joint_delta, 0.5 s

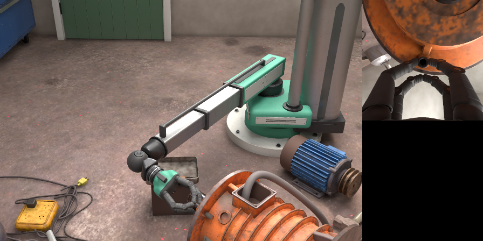R joints -56 223 223 79 -86 -148, 378 918 298, -77 61 -19, -61 -62 50, 16, tips 19 -15 146, 18 17 146, -18 5 141, -18 -5 141. Torso joints 13. Camera 349 1907 1184, 6 -86 -51, -100 -6 -1

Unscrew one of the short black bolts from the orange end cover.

R499492492503529349485t499522489i500466482m500482489r500518489
